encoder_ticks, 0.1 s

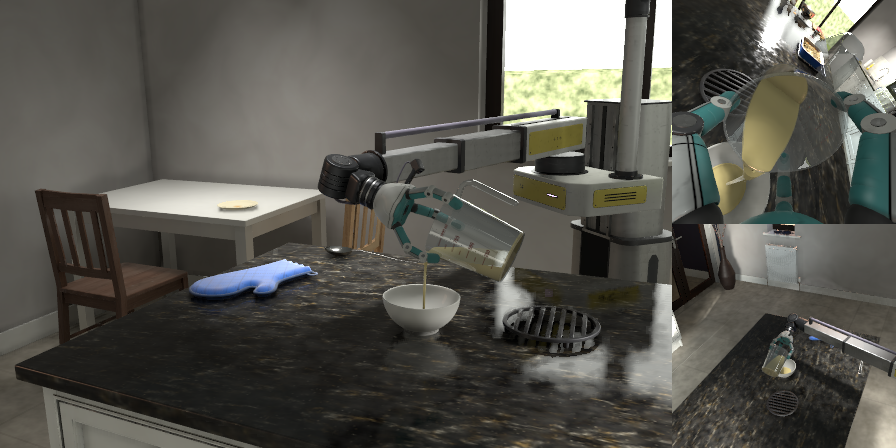R joints -29 250 250 68 -105 -12, 713 613 207, -66 66 -36, 68 73 10, 109, tips 0 -63 146, 55 35 147, -51 29 147. Torso joints 725. Camera 1269 1739 509, -28 -93 -23, -96 29 -3
1723,250,250,2826,853,1912,109,0,-63,146,55,35,147,-51,29,147,725

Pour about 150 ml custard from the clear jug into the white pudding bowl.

1724,250,250,2837,850,1917,94,0,-33,144,15,9,140,-12,7,138,725
